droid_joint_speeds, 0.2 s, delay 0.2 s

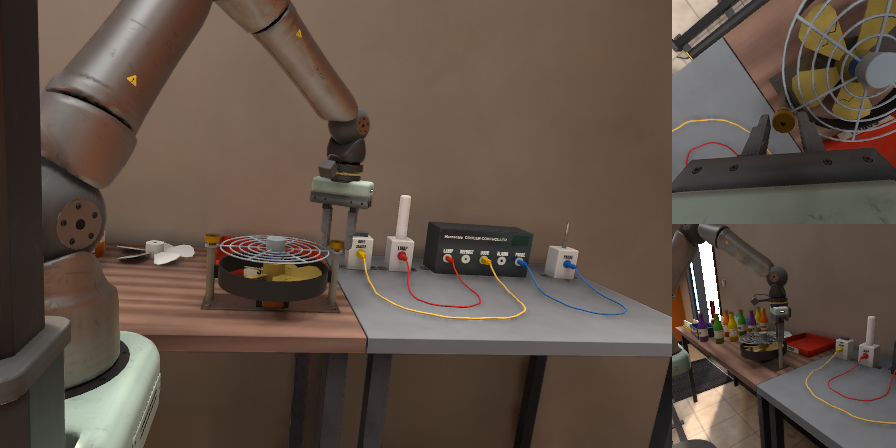R joints 32 29 -18 99 11 53 151, 405 -374 932, 1 0 -100, 43 90 0, 35. Torso joints 475. Base. Camera -460 -207 1130, 97 -18 -18, -17 -98 9

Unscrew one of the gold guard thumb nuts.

[0.11, -0.01, 0.15, 0.00, -0.08, -0.02, -0.57, 1.00, 0.000, 0.000, 0.000, 0.00]
